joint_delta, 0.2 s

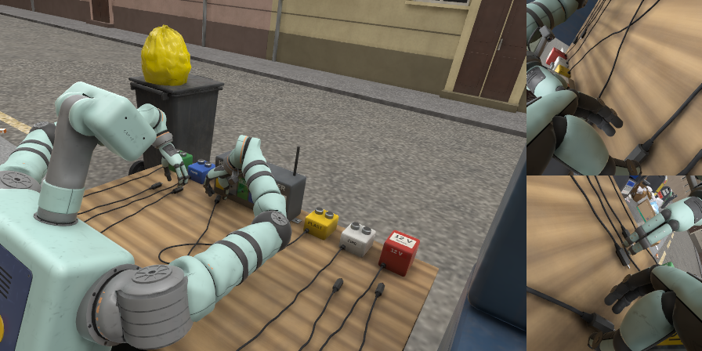R joints 104 28 -52 64 -110 87 107, 632 69 31, 18 3 -98, -16 99 0, 33, tips 13 16 105, 20 62 105, 5 62 105. L joints 93 76 -54 94 144 -85 -27, 582 201 46, 12 0 -99, -1 100 0, 39, tips 12 -14 104, 20 -65 105, 5 -65 105. Torso joints 89. Base. Camera -136 -577 575, 76 49 -42, 57 -81 10

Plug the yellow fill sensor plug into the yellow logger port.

R491496498496501495497490t500506500i500496500m500495500 L500500500500500500500501t500500500i500500500m500500500 B500500500
